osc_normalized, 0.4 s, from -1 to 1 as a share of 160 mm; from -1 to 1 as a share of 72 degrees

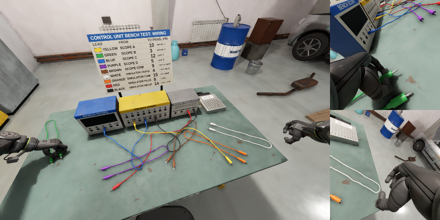R 383 -488 188, 2 5 -100, 87 -50 0, 13, tips 14 21 90, 14 58 92, 6 36 62, -8 34 55, -18 33 50. L 386 539 9, -17 -14 -97, -64 76 0, 0, tips 15 -30 89, 16 -47 91, 5 -37 54, -8 -34 49, -18 -33 45. Base. Head 0 46. Camera 133 0 603, 69 0 -72, 0 -100 0

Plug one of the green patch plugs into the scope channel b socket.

[0.000, 0.000, 0.000, 0.000, 0.000, 0.000, 0.67, 0.000, 0.000, 0.000, 0.000, 0.000, 0.000, 0.000, 0.000, 0.000, 0.000, 0.000, 0.000, 0.000, 0.000, 0.000, -0.004, -0.027, 0.205, 0.027, -0.013, 0.164, 1.00, 0.000, 0.000, 0.000, 0.001, 0.007, -0.007, 0.000, -0.003, -0.006, 0.001, -0.005, -0.007, -0.001, -0.006, -0.004, 0.000, 0.000, 0.000, 0.000, 0.000]
